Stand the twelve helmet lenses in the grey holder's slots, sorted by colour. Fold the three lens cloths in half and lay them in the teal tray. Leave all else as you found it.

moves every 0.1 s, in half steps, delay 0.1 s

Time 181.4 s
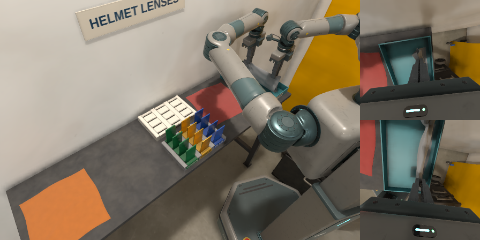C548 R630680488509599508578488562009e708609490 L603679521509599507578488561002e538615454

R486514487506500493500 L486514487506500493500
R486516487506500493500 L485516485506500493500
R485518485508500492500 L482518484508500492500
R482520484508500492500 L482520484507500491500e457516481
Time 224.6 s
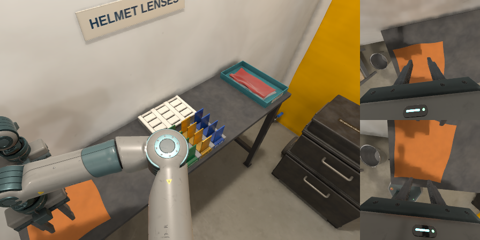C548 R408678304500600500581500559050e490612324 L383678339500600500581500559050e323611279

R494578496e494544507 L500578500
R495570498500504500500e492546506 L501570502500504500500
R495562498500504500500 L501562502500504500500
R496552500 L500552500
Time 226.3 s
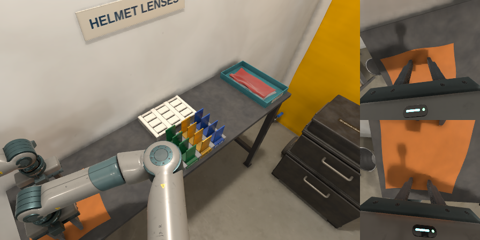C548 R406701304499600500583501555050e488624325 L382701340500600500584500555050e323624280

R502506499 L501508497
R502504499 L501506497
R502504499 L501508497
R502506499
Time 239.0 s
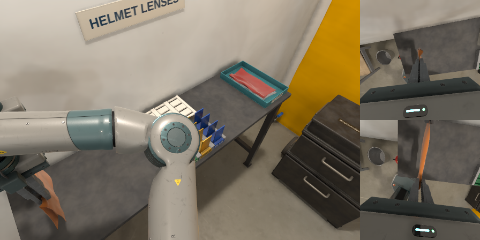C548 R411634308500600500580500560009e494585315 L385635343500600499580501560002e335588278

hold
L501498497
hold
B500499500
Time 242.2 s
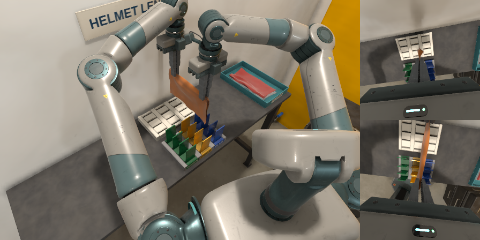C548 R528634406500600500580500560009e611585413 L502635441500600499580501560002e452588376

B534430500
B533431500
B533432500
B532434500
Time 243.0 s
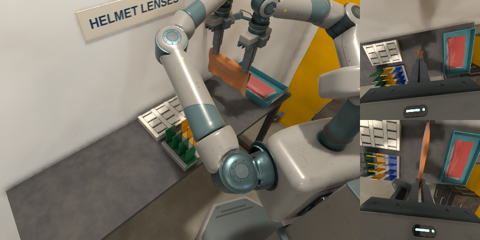C548 R575634444500600500580500560009e657585451 L548635479500600499580501560002e498588414

B526447500
B524450500
B522454500
B521458500
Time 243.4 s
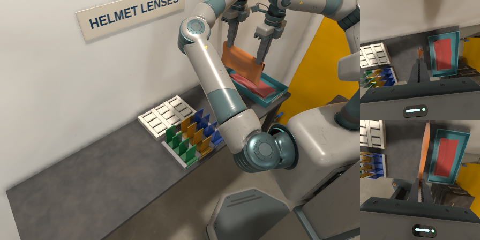C548 R592635459500600500580501560009e675585466 L566635494500600499580501560002e516588429

B519461500
B517464500
B515469500
B513473500
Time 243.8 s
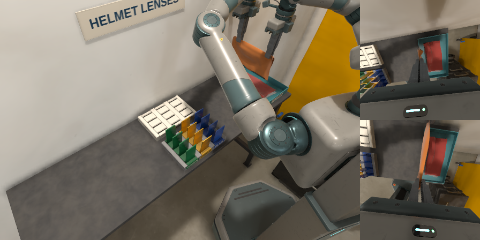C548 R605634469500600500580501560009e687585476 L579635504500600499580501560002e528588439

B511477500
B509482500
B507487500
B504491500
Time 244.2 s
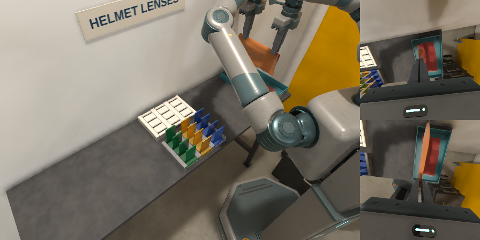C548 R612634475499600500580501560009e694585482 L585635510500600499580501560002e535588445

B502495500
hold
hold
hold
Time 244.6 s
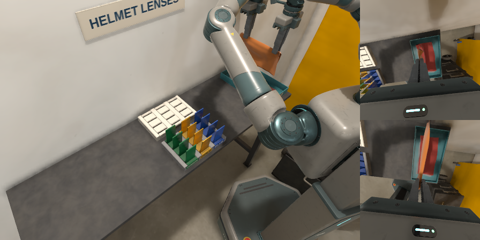C548 R613634476500600500580500560009e695585483 L586634510500600499580501560002e536588446

hold
hold
hold
hold
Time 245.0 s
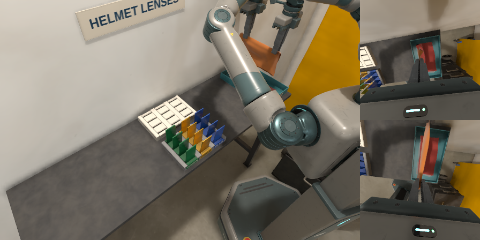C548 R612634476500600500580500560009e695585483 L586635511500600499580501560002e536588446

hold
hold
hold
R504502500 L504502500
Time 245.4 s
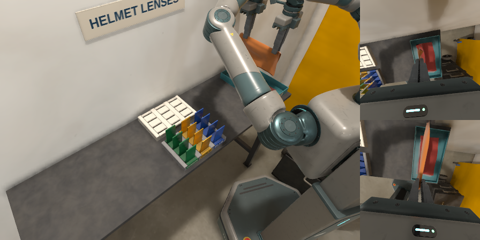C548 R612634476500600500580500560009e695585483 L586635511500600499580501560002e536588446

R508506503 L508506503
R513510505 L513510505
R514512507 L514512507
R517514508 L517514508
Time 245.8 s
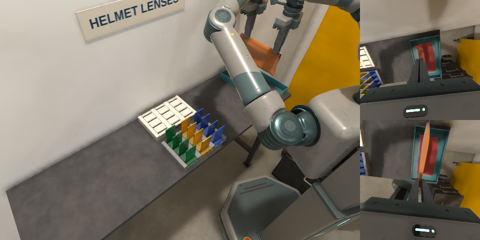C548 R614636477500600500580500560009e697586483 L588636512500600499580501560002e537589447

R517516510 L517516508
R520518511 L519518509
R523520512 L522520510
R523522514 L524522511
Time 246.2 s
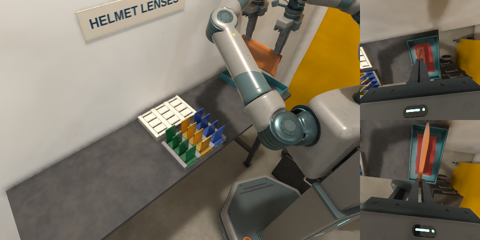C548 R617639479500600500580500560009e700589484 L590639514500600499580501560002e540591449

R524524516 L526524515
R527526517500498500500 L527526517502498499500
R529528518 L529528516
R531530517 L531530517
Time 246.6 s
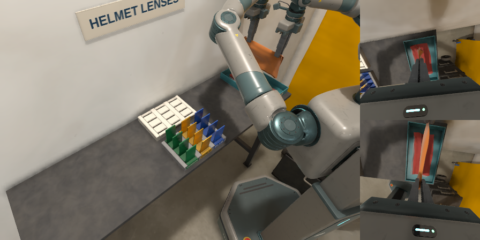C548 R621644482500600500579501561009e705593486 L595644517500600499579500561002e544593451

R533530521 L533532516
R535532522502500499500 L533532521
R535534522 L535534520
R535536522e534524503 L535534520503498501500
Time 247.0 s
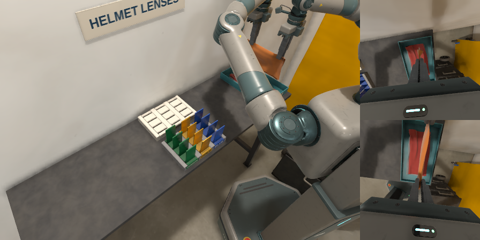C548 R627649486500600500579500561009e710597487 L600650520500600499579500561002e549597454

R534536523 L535538520
R533538521 L532538519
R530542520500498500500 L529542518
R528544519 L527544517
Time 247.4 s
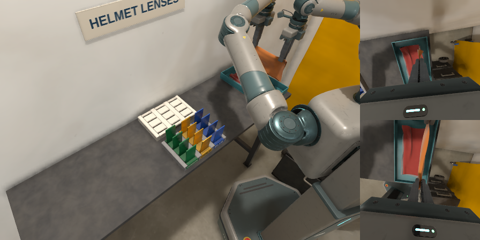C548 R633656490500600500579500561009e716601487 L606656524500600500579500562002e555600457

R524546516 L523546514
R521546513 L521546513
R517546510 L517546510
R513544510 L515546509
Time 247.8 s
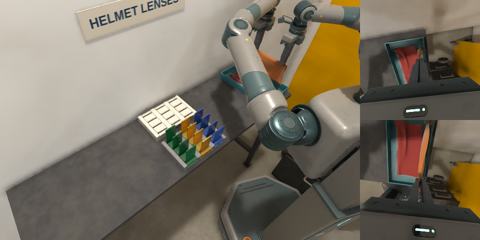C548 R637664493500600500579500562009e721607487 L610664527500600500579500562002e559605459

R510544509 L509542507
R503538501503500497500 L502538499503500497500
R494534492504500494500 L492534491504500494500
R483526486506500493500e473504507 L483526486506500493500
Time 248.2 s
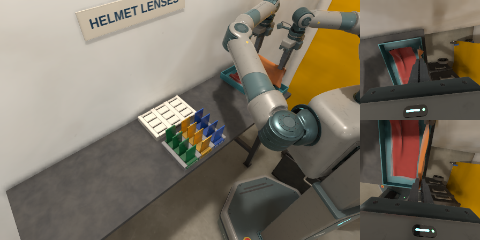C548 R638671494501600501579499562009e721611488 L611672527501600501579499562002e558609460

R479520481506500493500e468498507 L477520482506500493500
R480518483506500493500 L477516482506500493500
R481514482506500493500 L481514482504500494500
R482512484 L485512485504500494500
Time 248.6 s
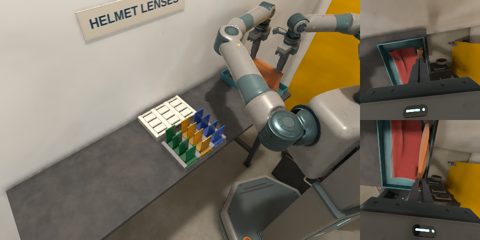C548 R635675491505600504578494562009e716610489 L608675525505600504579494561002e548611458

R483512486505500496500 L485510485504500494500
R486510487503500497500 L486508487
R489508489503500497500 L488506488502500495500
R492504492 L492504492
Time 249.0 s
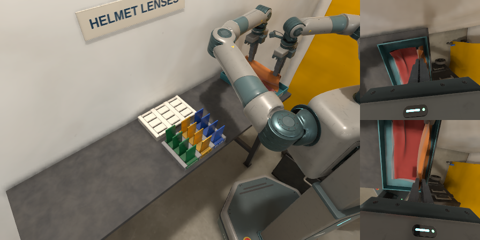C548 R632677489507600506578490561009e712610490 L605677523507600506579491561002e543612456

L496502495
hold
hold
hold
hold
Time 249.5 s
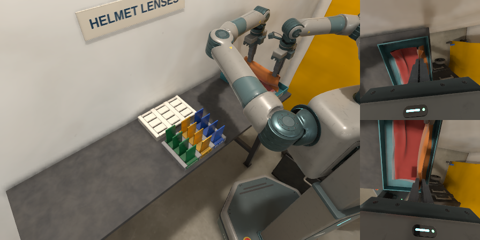C548 R632677489508599506578490561009e711610490 L605677523508599506579490561002e542613456

R496500495501500497500 L496500495502500499500
R492502492503500497500 L492502492504500498500
R488504488505500496500 L488504488505500496500
R486506487505500496500 L486506487504500494500
R482508484504500494500 L482508484504500494500
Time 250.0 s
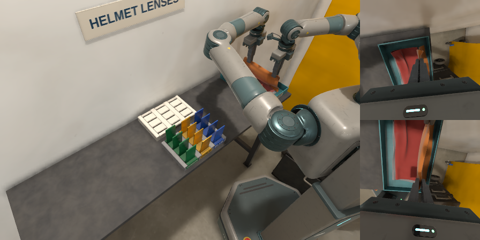C548 R630678488510599508578487561009e708610490 L603678521510599508578487561002e538614454

R482510484506500493500 L482510484506498493500
R482512484505502491500 L482512484506498493500e460510482
R481512482508500492500 L482512484508500492500
R481512482508500492500 L482514484505500491500
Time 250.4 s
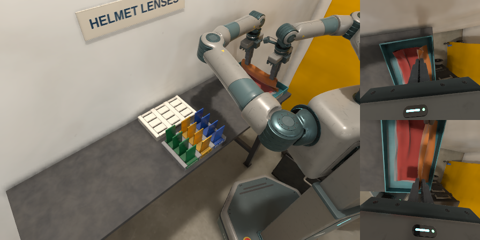C548 R627680485514598511578482560009e701610491 L600680519514598511577482561002e531615451

R482514484508500492500 L482514484505500491500
R486514487506500493500 L485514485505500491500
R486514488504500494500 L487512486506500493500
R489512489504500494500 L489512489506500493500
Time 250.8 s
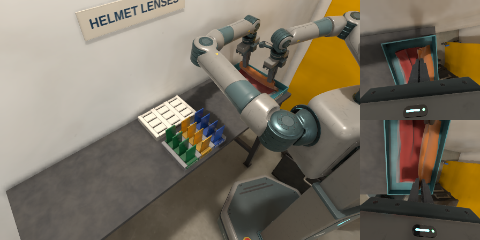C548 R624683483518597515577476560009e694610491 L598683517518597514577477560002e524618448

R491510489 L492510491
R494506492503500497500
hold
hold
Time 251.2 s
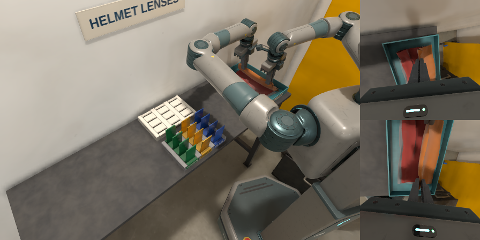C548 R623684482521596516576474559009e691610491 L596685516520597516576474560002e521619447

hold
R498502496502500499500 L496502495502500499500
R495506493503500497500 L492504492503500497500
R492510491504500494500 L489510489504500494500
R486512488504500494500 L488512488506500493500
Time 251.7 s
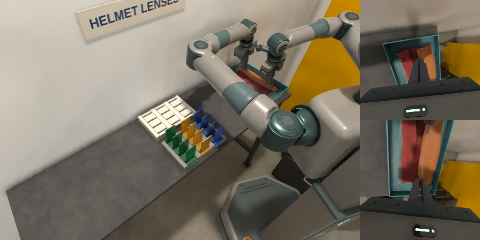C548 R622685482522596517576472559009e688610491 L596685515521596517576473559002e519620445

R486514487504500494500 L486514487506500493500
R485516485506500493500 L485516485506500493500
R484518483508500492500 L482518484507500491500
R481520482508500492500e449504493 L482520484507500491500
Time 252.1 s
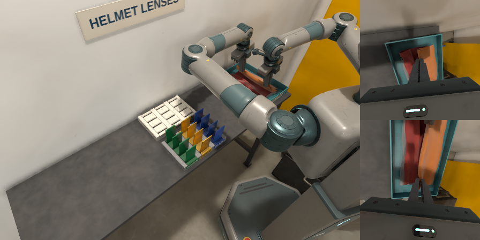C548 R620688480525595520575468558009e682611490 L593688513525595520575468559002e513623441

R481520482508500492500e449498492 L482520484507500491500
R482518484506500493500e450490489 L484518483507500491500
R485516485506500493500e453484487 L485516485506500493500
R488514488504500494500e457480486 L486514487506500493500
